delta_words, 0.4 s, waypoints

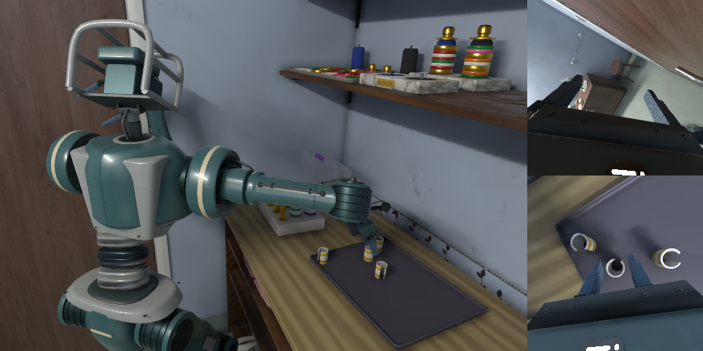R 358 615 952, 42 90 6, 14 0 -99, 45. L -564 215 1145, -87 44 -22, 35 87 36, 110. Base. Camera 667, 0 36 93, 100 -1 0

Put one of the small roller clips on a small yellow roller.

R left 1 down 14 tipaway 0 close 4 L right 0 tipaway 0
